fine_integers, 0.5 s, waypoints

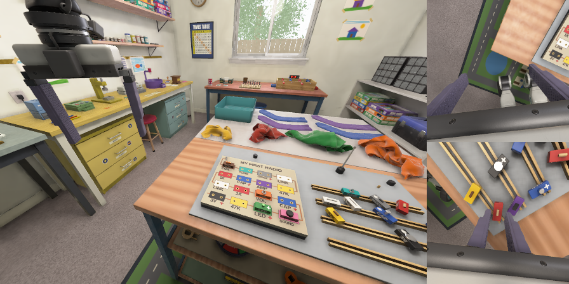R 129 -584 69, 1 0 -100, 27 -96 0, 29. L 487 147 277, 0 0 -100, 0 -100 0, 128. Base. Camera 157 -20 431, 83 -19 -53, -22 -97 0
12914,-58379,6936,-31092,-4231,-149,2910,48655,14673,27693,31412,10,18,12800,0,0,0

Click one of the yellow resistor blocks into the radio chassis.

14050,-53579,7060,-31391,556,30,2910,48654,14669,27690,31414,8,18,12800,-41,1,-1
